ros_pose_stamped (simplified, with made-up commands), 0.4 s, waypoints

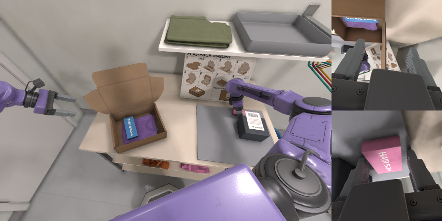R 404 -624 810, -33 -38 -86, 77 -63 -2, 64. L 615 257 991, 4 -71 -70, 99 -5 10, 70. Base. Head -20 54. Camera 119 -25 1469, 55 -20 -81, -34 -94 0
right_pose: {position: {x: 0.4041, y: -0.6241, z: 0.8103}, orientation: {x: 0.871, y: 0.416, z: -0.239, w: 0.104}}
right_gripper: {position: 0.0642}
left_pose: {position: {x: 0.6148, y: 0.2567, z: 0.9908}, orientation: {x: 0.681, y: 0.623, z: -0.244, w: 0.299}}
left_gripper: {position: 0.0701}
base: {forward: 0.0000, left: 0.0000, turn_left: 0.000}
head: {pan: -0.348, tilt: 0.941}

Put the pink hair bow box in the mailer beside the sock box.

right_pose: {position: {x: 0.4036, y: -0.6243, z: 0.8102}, orientation: {x: 0.872, y: 0.416, z: -0.237, w: 0.103}}
right_gripper: {position: 0.0612}
left_pose: {position: {x: 0.6147, y: 0.2568, z: 0.9908}, orientation: {x: 0.681, y: 0.623, z: -0.244, w: 0.299}}
base: {forward: -0.0001, left: 0.0000, turn_left: 0.000}
head: {pan: -0.350, tilt: 0.940}
